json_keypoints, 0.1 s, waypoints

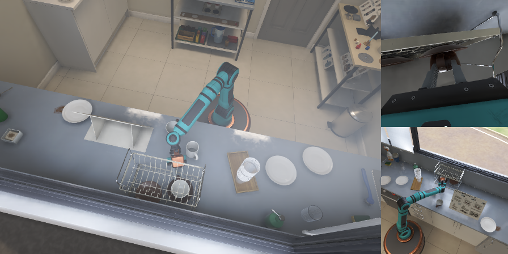R 891 -174 95, 84 42 -35, -45 89 0, 33. Base. Camera 1276 -74 1329, -51 -9 -86, -27 96 6
{"arm": {"points": [791.0, -224.5, 137.0, 903.4, -197.4, 95.3, 879.3, -149.9, 95.1]}, "base": [0.0, 0.0, 0.000]}

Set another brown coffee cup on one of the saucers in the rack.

{"arm": {"points": [781.9, -212.6, 139.1, 893.7, -183.4, 97.3, 868.7, -136.4, 97.1]}, "base": [0.4, 0.9, 0.000]}
